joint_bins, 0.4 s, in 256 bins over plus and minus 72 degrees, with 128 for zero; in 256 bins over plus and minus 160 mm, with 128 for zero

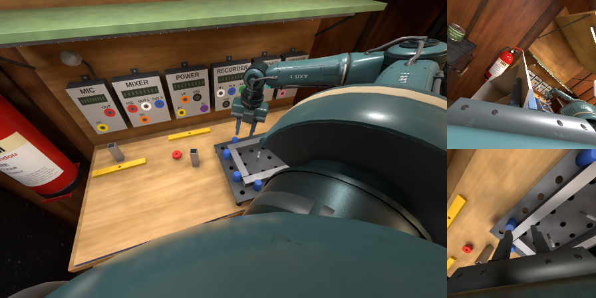R joints 70 96 -85 113 -92 72 78, 332 -458 120, 5 6 -100, -87 -48 -7, 38. L joints 49 124 -77 88 26 84 99, 294 539 409, 70 -71 -1, -62 -62 48, 3. Torso joints 463. Base. Head -49 48. Camera 81 -59 549, 44 -50 -74, -75 -66 0

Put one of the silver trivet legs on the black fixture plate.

129 105 133 121 128 128 163 89 128 128 128 128 128 128 128 1 128 128 128 128 128 128
